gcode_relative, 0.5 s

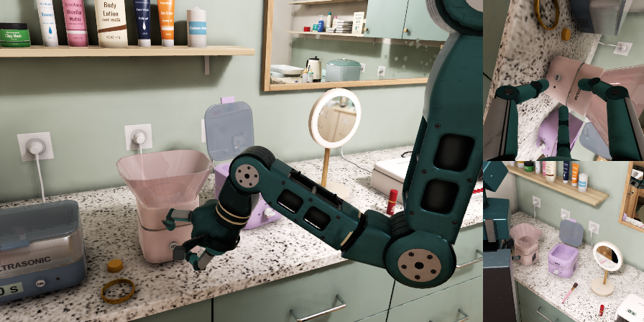R 488 -37 965, 75 -36 -56, 32 -54 78, 55, tips 0 -36 152, 31 18 153, -31 18 153. Camera 168 508 1362, 33 -87 -35, -93 -36 2

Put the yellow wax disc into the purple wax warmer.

G91 G1 X60.4 Y42.9 Z-17.8 A18.7 B-5.2 C-21.7 S55.7
